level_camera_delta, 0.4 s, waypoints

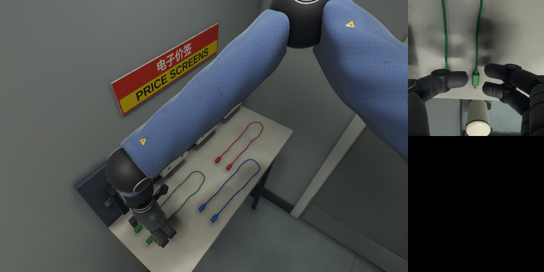R -157 731 265, 0 100 0, 78 0 -63, 21, tips 0 -23 159, 15 21 160, -15 21 160. Camera 1597, 0 75 67, 100 0 0

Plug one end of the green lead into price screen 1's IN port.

R496546492500499501501t500501501i500500500m500500500
